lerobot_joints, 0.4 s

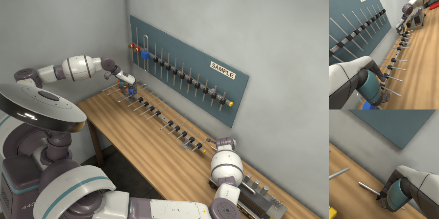R joints 93 41 -85 77 51 -46 42, 913 -238 33, 5 0 -100, 99 13 5, 8, tips 21 38 154, 23 78 155, 9 54 93. L joints 78 74 -54 100 93 -57 -21, 700 441 197, 1 1 -100, -77 64 0, 19, tips 21 -31 153, 23 -85 155, 9 -54 93. Torso joints 474. Base. Camera 10 -599 1211, 51 52 -68, 74 -68 4
{"right_j1.pos": 93.1, "right_j2.pos": 41.3, "right_j3.pos": -84.9, "right_j4.pos": 76.8, "right_j5.pos": 50.5, "right_j6.pos": -45.5, "right_j7.pos": 42.0, "right_grip.pos": 7, "right_thumb_x.pos": 21.1, "right_thumb_y.pos": 37.8, "right_thumb_z.pos": 153.8, "right_index_x.pos": 23.3, "right_index_y.pos": 78.2, "right_index_z.pos": 155.3, "right_middle_x.pos": 8.8, "right_middle_y.pos": 54.2, "right_middle_z.pos": 92.8, "left_j1.pos": 77.8, "left_j2.pos": 74.4, "left_j3.pos": -54.0, "left_j4.pos": 99.9, "left_j5.pos": 93.4, "left_j6.pos": -57.2, "left_j7.pos": -21.2, "left_grip.pos": 16, "left_thumb_x.pos": 21.1, "left_thumb_y.pos": -30.6, "left_thumb_z.pos": 152.7, "left_index_x.pos": 22.9, "left_index_y.pos": -85.2, "left_index_z.pos": 154.7, "left_middle_x.pos": 8.8, "left_middle_y.pos": -54.2, "left_middle_z.pos": 92.7, "t1.pos": 473.8, "forward.pos": 0.0, "left.pos": 0.0, "turn_left.pos": 0.0}

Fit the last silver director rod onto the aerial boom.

{"right_j1.pos": 95.2, "right_j2.pos": 45.8, "right_j3.pos": -84.8, "right_j4.pos": 86.1, "right_j5.pos": 49.9, "right_j6.pos": -49.9, "right_j7.pos": 45.5, "right_grip.pos": 0, "right_thumb_x.pos": 26.4, "right_thumb_y.pos": 78.4, "right_thumb_z.pos": 135.2, "right_index_x.pos": 30.5, "right_index_y.pos": 38.8, "right_index_z.pos": 136.5, "right_middle_x.pos": 8.8, "right_middle_y.pos": 54.0, "right_middle_z.pos": 86.2, "left_j1.pos": 77.9, "left_j2.pos": 74.5, "left_j3.pos": -53.9, "left_j4.pos": 100.1, "left_j5.pos": 93.3, "left_j6.pos": -57.3, "left_j7.pos": -21.1, "left_grip.pos": 16, "left_thumb_x.pos": 21.0, "left_thumb_y.pos": -30.6, "left_thumb_z.pos": 152.8, "left_index_x.pos": 22.4, "left_index_y.pos": -85.0, "left_index_z.pos": 154.6, "left_middle_x.pos": 8.5, "left_middle_y.pos": -54.4, "left_middle_z.pos": 92.3, "t1.pos": 473.4, "forward.pos": 0.1, "left.pos": 0.0, "turn_left.pos": 0.0}
